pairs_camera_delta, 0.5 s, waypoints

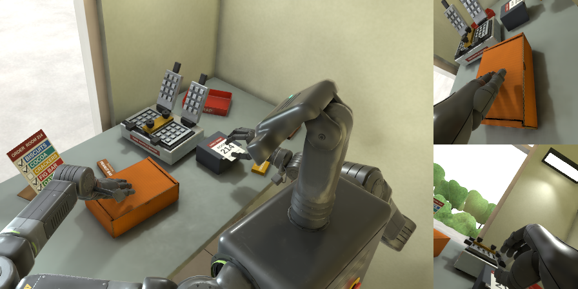R 50 11 1164, -77 15 61, -38 -89 -26, 28, tips 15 25 124, 21 68 126, 4 68 125, -13 69 122, -27 71 110. L -297 188 1010, -10 81 57, -28 53 -80, 31, tips 56 -104 74, 26 -144 97, 3 -156 99, -17 -145 98, -40 -123 85. Base. Camera 870, 8 -78 -63

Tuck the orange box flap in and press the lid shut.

R: position x=+65 y=-7 z=+19 rotation rx=+4.8 ry=+9.0 rz=+5.8 grip=+1 thumb thumb_x=+0 thumb_y=-1 thumb_z=+0 index index_x=+0 index_y=+0 index_z=+0 middle middle_x=+0 middle_y=+0 middle_z=+0 ring ring_x=+0 ring_y=-1 ring_z=+0 little little_x=+0 little_y=-1 little_z=+0 | L: position x=+0 y=+3 z=+1 rotation rx=-1.0 ry=+0.0 rz=+0.1 grip=-4 thumb thumb_x=-1 thumb_y=+0 thumb_z=+1 index index_x=+0 index_y=+0 index_z=+0 middle middle_x=+2 middle_y=+7 middle_z=+8 ring ring_x=+0 ring_y=+0 ring_z=+0 | base forward=+0 left=+0 turn_left=+0.0
